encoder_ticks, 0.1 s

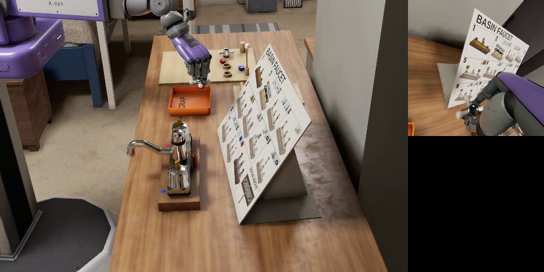R joints 9 90 25 -19 -58 34, 647 -133 164, 0 1 -100, 79 -61 -1, 2, tips 15 30 122, 16 62 122, 7 32 70, -8 28 65, -17 31 57. Torso joints 708. Camera 832 -1480 824, -11 84 -53, 99 11 -4
2150,3069,25,1828,1387,2438,2,15,30,122,16,62,122,7,32,70,-8,28,65,-17,31,57,708

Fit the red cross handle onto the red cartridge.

2220,3079,22,1865,1396,2369,0,17,46,116,19,45,117,7,32,71,-8,29,64,-16,31,57,708
